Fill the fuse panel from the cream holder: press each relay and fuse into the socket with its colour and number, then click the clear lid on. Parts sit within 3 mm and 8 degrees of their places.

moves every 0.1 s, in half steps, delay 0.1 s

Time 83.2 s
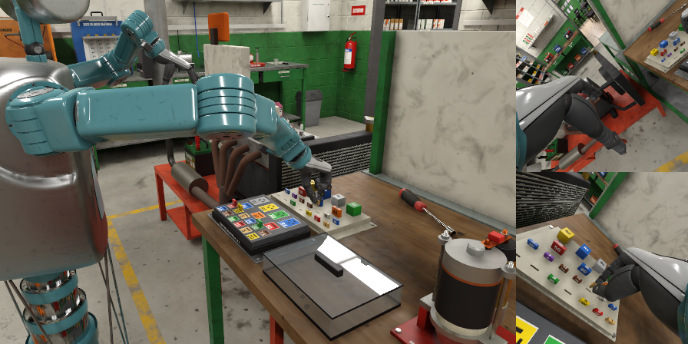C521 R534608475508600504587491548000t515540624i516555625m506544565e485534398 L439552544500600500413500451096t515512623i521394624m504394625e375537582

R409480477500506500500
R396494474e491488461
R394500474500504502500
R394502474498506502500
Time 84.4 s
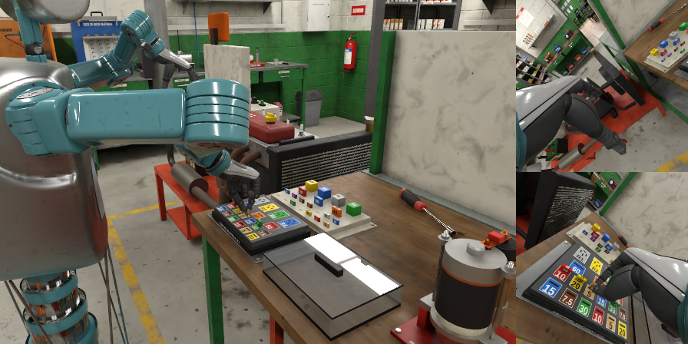C521 R490609464508600504591491541000t515540624i516555625m506544563e483535386 L439552544500600500413500451096t515512623i521394624m504394625e375537582

R500510500
hold
hold
Rt503514495i503485494m500501500
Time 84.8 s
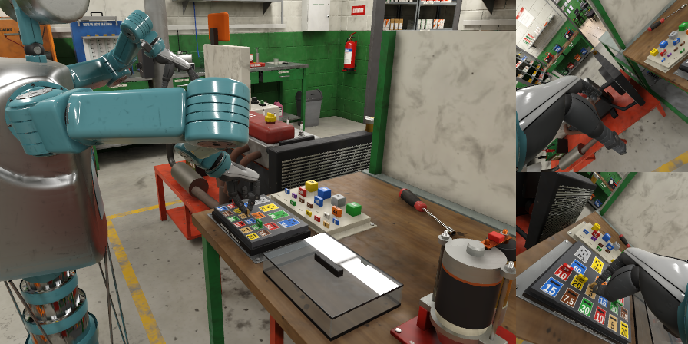C521 R490610464508600504591491541000t515540623i516555625m506544563e483535387 L439552544500600500413500451096t515512623i521394624m504394625e375537582

R498506498t504525489i505475487m500500501
R498510498t505531484i506468482
R498512498t505531483i506468481
R498514496m500501499
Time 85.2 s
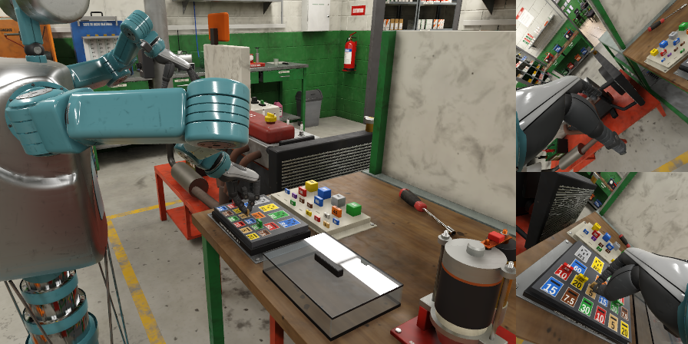C521 R490610464508600504591491541000t515541623i516555625m507544564e483535387 L439552544500600500413500451096t515512623i521394624m504394625e375537582

R498516496
R498518496
R498520494
R496520494
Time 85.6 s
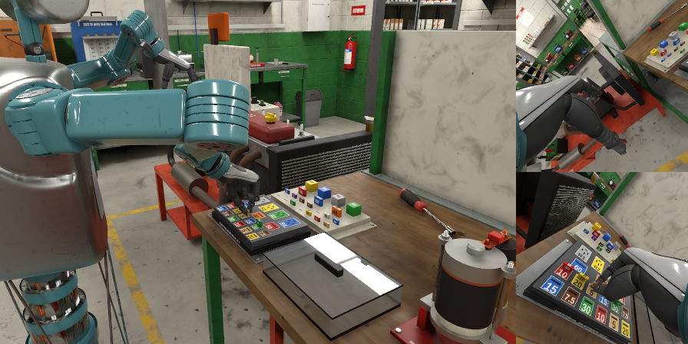C521 R490610464509600505591490541000t515542623i516555625m507545563e483535387 L439552544500600500413500451096t515512623i521394624m504394625e375537582

hold
R496520496
R496522494t505528485i507467481
hold
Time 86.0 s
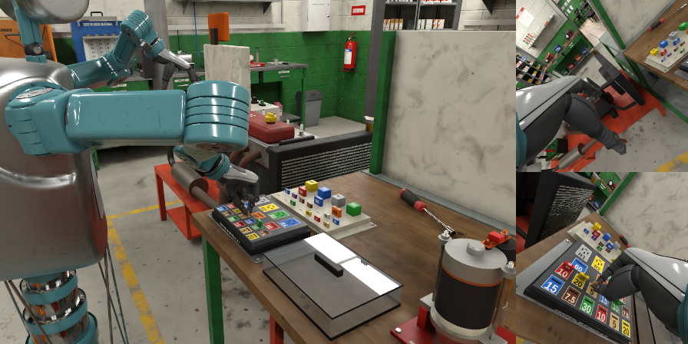C521 R489611463509599505591490541000t515543622i516556625m507545563e483536387 L439552544500600500413500451096t515512623i521394624m504394625e375537582

hold
hold
hold
R498516496
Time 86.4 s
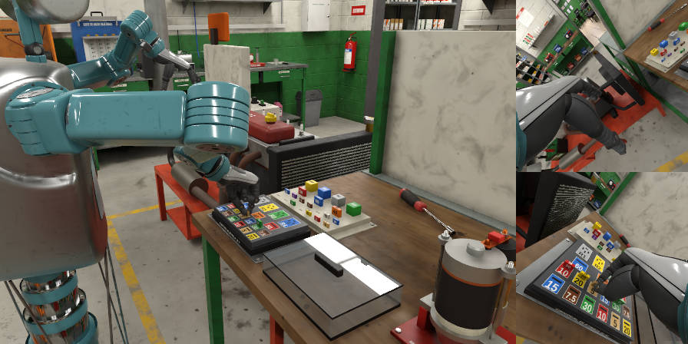C521 R489611463509599505591490541000t515543622i516556625m507545563e483536387 L439552544500600500413500451096t515512623i521394624m504394625e375537582

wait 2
Rt505529485
hold
Rt504524488i506472486
R498510498t501510496i502489496
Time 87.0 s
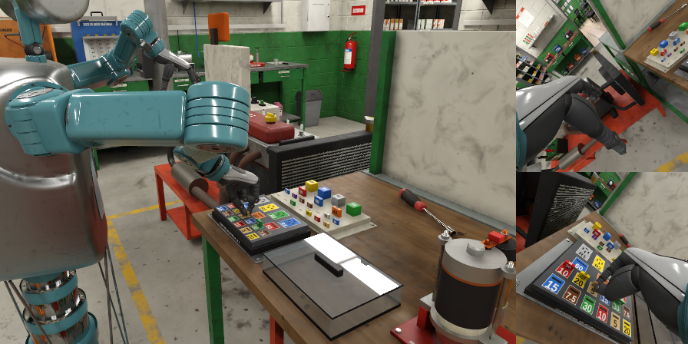C521 R489611463509599505591490541000t515543622i516556625m507545563e483536387 L439552544500600500413500451096t515512623i521394624m504394625e375537582

R500502500t500499500i500501500
R500500500i500501500
Rt500498500i500501500
Rt500498500i500501500
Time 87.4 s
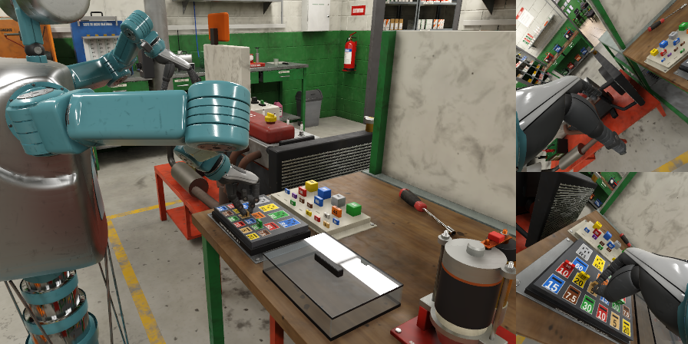C521 R489611463508600504591491541000t514541623i516558626m507545563e483536387 L439552544500600500413500451096t515512623i521394624m504394625e375537582

Rt501497500i500502500
R500498500i500502499
R500492500t500499500
R504470500500498500500t500498501m500498504
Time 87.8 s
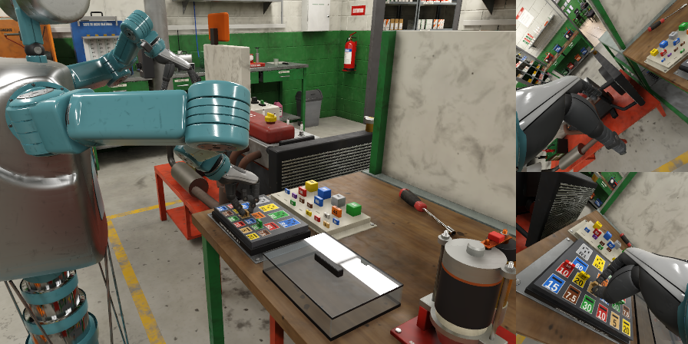C521 R489611463508600504591491541000t515538623i516560625m507545563e483536387 L439552544500600500413500451096t515512623i521394624m504394625e375537582

R512450499500496500500t500497501m500499504
R540446497500496500500t500496501m500500506
R573454495500496500500m500500504
R595470493500496500500m500498505
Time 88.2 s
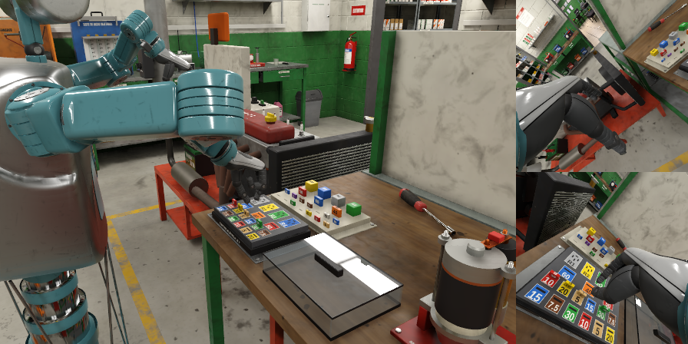C521 R495601463508600504590491544003t515535624i516561625m507544568e482531383 L439552544500600500413500451096t515512623i521394624m504394625e375537582

R601488493500496500500m500498504e493488485
R603498492500496500500m500499503
R605500494500496498500m500500502
R605502492500496500500m500501502
